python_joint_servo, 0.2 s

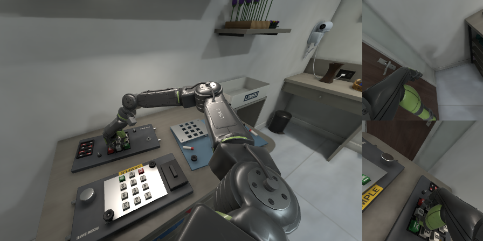R joints 101 54 -109 84 120 -50 -39, 546 -247 40, 0 0 -100, 54 84 0, 6, tips 15 33 124, 15 62 125, 6 45 63, -10 43 56, -22 41 51. L joints 16 86 22 110 87 -92 19, 385 445 226, 0 0 -100, -100 0 0, 96, tips 15 12 123, 21 -106 124, 4 -106 125, -13 -107 122, -28 -104 102. Torso joints 291. Base. Head -54 35. Camera 72 -71 477, 48 -66 -58, -81 -58 0
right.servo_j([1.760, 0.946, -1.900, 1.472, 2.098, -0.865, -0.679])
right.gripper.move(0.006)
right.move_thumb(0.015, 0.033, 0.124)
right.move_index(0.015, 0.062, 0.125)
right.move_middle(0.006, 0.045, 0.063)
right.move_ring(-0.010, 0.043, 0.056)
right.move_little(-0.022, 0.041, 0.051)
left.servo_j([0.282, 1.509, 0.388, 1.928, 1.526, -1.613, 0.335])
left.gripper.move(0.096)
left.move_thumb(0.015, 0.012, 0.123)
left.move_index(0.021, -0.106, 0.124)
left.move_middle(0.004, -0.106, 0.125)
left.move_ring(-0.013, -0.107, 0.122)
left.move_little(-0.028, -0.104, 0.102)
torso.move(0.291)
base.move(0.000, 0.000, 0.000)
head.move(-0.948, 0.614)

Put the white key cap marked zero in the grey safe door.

right.servo_j([1.758, 0.945, -1.901, 1.471, 2.098, -0.865, -0.680])
right.gripper.move(0.010)
right.move_thumb(0.015, 0.030, 0.124)
right.move_index(0.015, 0.065, 0.125)
right.move_ring(-0.010, 0.042, 0.056)
right.move_little(-0.021, 0.041, 0.051)
left.servo_j([0.281, 1.510, 0.387, 1.928, 1.526, -1.612, 0.335])
